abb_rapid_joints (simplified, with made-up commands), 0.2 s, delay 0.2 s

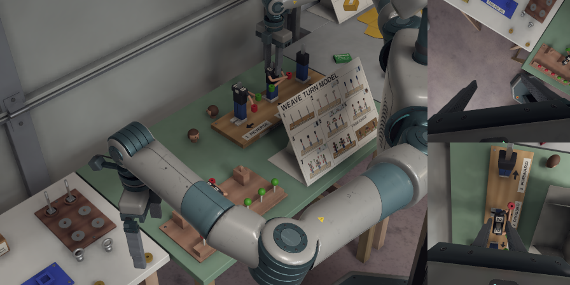R joints 77 86 -88 108 -94 79 150, 453 -568 160, 0 0 -100, -79 61 0, 39. L joints 101 56 -85 87 -84 105 -147, 628 427 380, 0 0 -100, 0 -100 0, 128. Torso joints 781. Base. Camera 304 1227 1357, 16 -74 -65, -98 -17 -5
T_ROB_R: MoveAbsJ [76.8,86.1,-88.0,108.1,-94.4,79.2,150.1], v10, fine, tool0;
T_ROB_R: g_MoveTo 38.5;
T_ROB_L: MoveAbsJ [101.2,55.6,-84.6,87.1,-84.3,104.7,-147.4], v10, fine, tool0;
T_ROB_L: g_MoveTo 128.0;
Set_torso [781.5];
Set_base [0.0,0.0,0.0];

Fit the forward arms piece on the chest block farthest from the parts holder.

T_ROB_R: MoveAbsJ [79.5,86.7,-84.9,109.1,-92.3,84.7,149.8], v150, fine, tool0;
